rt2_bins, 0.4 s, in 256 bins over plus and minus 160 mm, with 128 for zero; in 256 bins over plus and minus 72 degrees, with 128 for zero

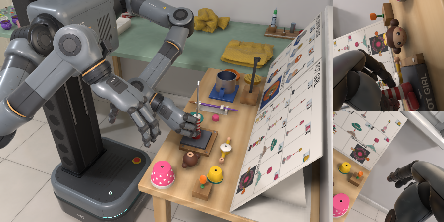R 507 -351 238, 0 0 -100, 100 0 0, 96, tips 17 -13 122, 29 106 123, 6 107 125, -18 107 121. L 561 -98 59, 57 61 -55, -76 65 -6, 7, tips 17 -30 123, 25 -63 125, 6 -45 66, -13 -42 59. Base. Camera 836 -779 680, -39 70 -60, 88 47 -3

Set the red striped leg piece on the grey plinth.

0 128 128 128 128 128 128 0 128 128 128 128 128 128 128 128 128 128 128 128 128 128 126 128 128 128 216 127 134 128 128 121 129 128 128 129 128 128 128 128 128 128
